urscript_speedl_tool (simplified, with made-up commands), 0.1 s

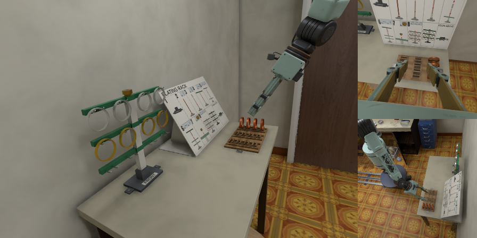R 310 259 788, -49 84 22, 52 9 85, 70. Camera 404, -3 33 94, 99 10 0

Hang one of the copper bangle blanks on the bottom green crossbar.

speedl(in_tool([-0.140, 0.181, 0.015, -0.11, 0.03, -0.08]), a=5)
rq_move(153)
